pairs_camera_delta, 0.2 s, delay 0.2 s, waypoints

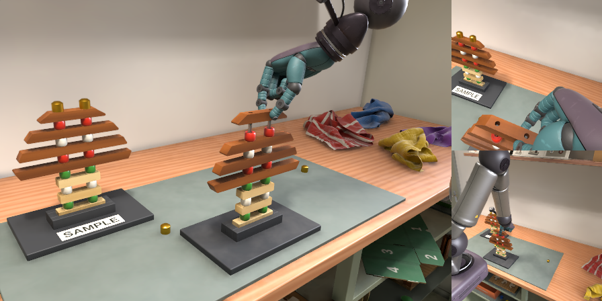R 75 -70 655, -38 92 4, -63 -29 72, 6, tips 16 32 124, 16 60 125, 7 45 63, -10 43 56, -22 42 51. Base. Camera 394, 4 -94 -33

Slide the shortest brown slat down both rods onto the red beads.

position x=-1 y=+15 z=+5 grip=-6 thumb thumb_x=+1 thumb_y=+15 thumb_z=-5 index index_x=+2 index_y=-15 index_z=-5 middle middle_x=+0 middle_y=-1 middle_z=+1 ring ring_x=+0 ring_y=+0 ring_z=+0 little little_x=+0 little_y=+0 little_z=+0 | base forward=+0 left=+1 turn_left=+0.0
